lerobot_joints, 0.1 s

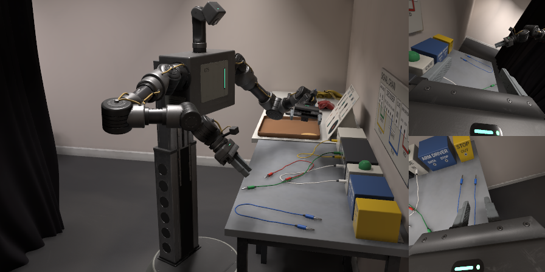R joints 54 76 -64 129 -41 -31 -77, 513 -355 1023, 69 25 -68, 34 -94 0, 34. L joints 20 41 -9 116 -56 10 -117, 504 172 1088, 36 -92 -14, -92 -38 13, 110. Torso joints 805. Base. Camera 1152 -1458 1551, -57 77 -30, 81 59 -2
{"right_j1.pos": 54.1, "right_j2.pos": 75.8, "right_j3.pos": -64.1, "right_j4.pos": 129.1, "right_j5.pos": -41.5, "right_j6.pos": -31.0, "right_j7.pos": -77.0, "right_grip.pos": 31, "left_j1.pos": 20.1, "left_j2.pos": 41.0, "left_j3.pos": -9.0, "left_j4.pos": 116.5, "left_j5.pos": -55.5, "left_j6.pos": 10.4, "left_j7.pos": -117.1, "left_grip.pos": 100, "t1.pos": 805.3, "forward.pos": 0.0, "left.pos": 0.0, "turn_left.pos": 0.0}

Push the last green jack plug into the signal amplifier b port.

{"right_j1.pos": 54.2, "right_j2.pos": 75.9, "right_j3.pos": -64.0, "right_j4.pos": 129.2, "right_j5.pos": -41.5, "right_j6.pos": -30.9, "right_j7.pos": -76.9, "right_grip.pos": 31, "left_j1.pos": 30.6, "left_j2.pos": 36.7, "left_j3.pos": -23.2, "left_j4.pos": 111.1, "left_j5.pos": -59.1, "left_j6.pos": 12.2, "left_j7.pos": -122.6, "left_grip.pos": 100, "t1.pos": 804.6, "forward.pos": 0.0, "left.pos": 0.0, "turn_left.pos": 0.0}
